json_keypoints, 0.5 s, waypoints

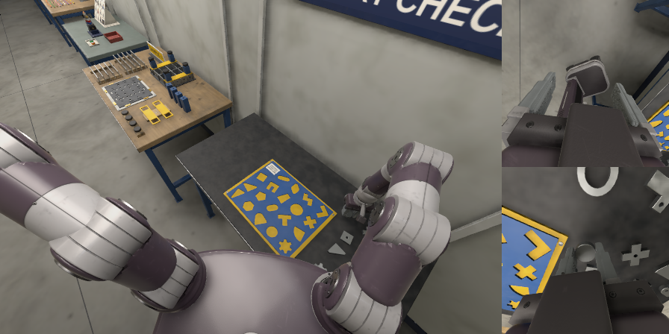R 423 -369 60, 1 0 -100, -6 -100 0, 33. L 168 459 195, 0 0 -100, 84 -54 0, 94. Base. Camera 15 9 874, 59 8 -80, 13 -99 0
{"right": {"points": [422.2, -368.6, 180.3, 425.0, -342.7, 60.3, 421.6, -395.4, 60.4]}, "left": {"points": [168.4, 458.8, 315.3, 216.1, 428.4, 195.1, 120.2, 490.2, 195.6]}, "base": [0.0, 0.0, 0.000]}

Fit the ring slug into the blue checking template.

{"right": {"points": [437.3, -185.9, 183.1, 439.5, -163.9, 63.2, 436.2, -207.5, 63.1]}, "left": {"points": [168.8, 460.2, 314.7, 216.5, 429.6, 194.5, 120.7, 491.4, 194.9]}, "base": [-0.3, 0.0, 0.000]}
